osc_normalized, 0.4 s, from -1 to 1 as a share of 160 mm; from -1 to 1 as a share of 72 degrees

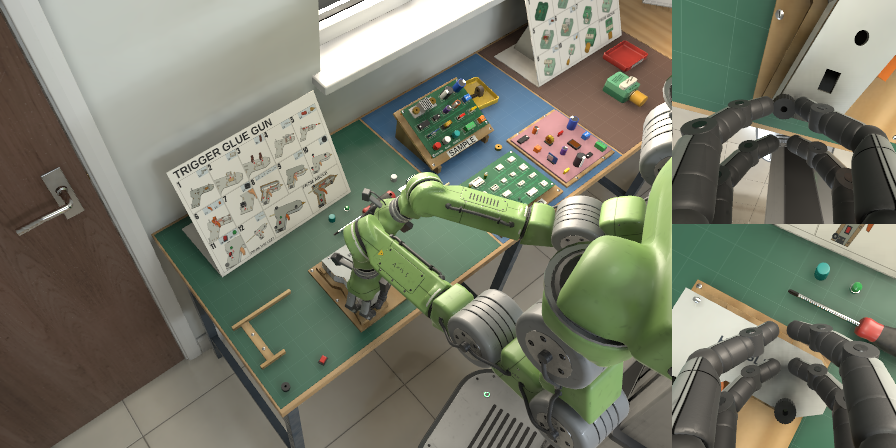R 574 -58 819, 52 13 -85, 25 -97 1, 6, tips 18 -11 147, 18 10 146, -18 11 147, -18 -11 147. L 452 96 812, -7 0 -100, 3 -100 0, 15, tips 19 15 146, 18 -16 146, -18 -11 145, -18 11 145. Base. Camera 122 643 2009, 36 -46 -81, -80 -61 0

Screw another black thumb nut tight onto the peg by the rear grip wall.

[0.000, 0.000, 0.000, 0.000, 0.000, 0.000, 0.91, 0.000, 0.000, 0.000, 0.000, 0.000, 0.000, 0.000, 0.000, 0.000, 0.000, 0.000, 0.000, 0.045, 0.080, -0.003, -0.001, -0.001, -0.699, 1.00, 0.001, -0.030, -0.006, 0.000, 0.031, -0.014, 0.000, 0.034, -0.014, 0.000, -0.026, -0.013, 0.000, 0.000, 0.000]
